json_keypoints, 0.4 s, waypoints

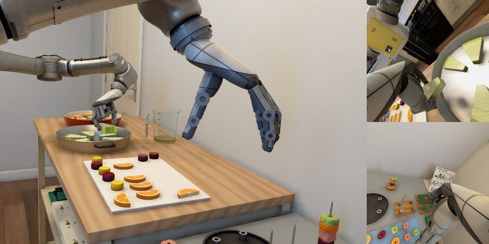R 502 -663 272, 0 0 -100, 71 -71 0, 104, tips 9 -10 133, 25 112 135, 7 113 135, -11 113 131. L 565 188 104, 5 -27 -96, 99 17 0, 24, tips 14 -23 134, 16 -78 135, 7 -48 68, -12 -46 60. Base. Camera 187 -1065 385, 49 85 -19, 87 -49 7
{"right": {"points": [501.7, -663.1, 392.1, 458.0, -619.0, 272.2, 545.7, -706.3, 272.0], "thumb": [8.8, -10.0, 133.1], "index": [24.9, 112.3, 134.9], "middle": [6.5, 112.7, 135.3], "ring": [-11.4, 113.1, 131.3]}, "left": {"points": [558.6, 219.8, 219.8, 586.4, 191.6, 104.4, 542.8, 184.0, 104.2], "thumb": [14.0, -22.7, 133.8], "index": [16.4, -77.9, 135.0], "middle": [7.1, -48.3, 67.5], "ring": [-11.5, -46.5, 59.8]}, "base": [0.0, 0.0, 0.000]}

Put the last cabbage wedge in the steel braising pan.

{"right": {"points": [501.6, -663.0, 392.4, 457.9, -619.0, 272.5, 545.5, -706.3, 272.3]}, "left": {"points": [554.7, 259.5, 192.6, 569.7, 228.4, 76.8, 540.6, 227.9, 76.8], "thumb": [13.0, -33.7, 131.8], "index": [17.5, -67.5, 133.2], "middle": [7.1, -48.2, 67.9], "ring": [-11.5, -46.3, 60.0]}, "base": [-0.1, 0.2, 0.000]}
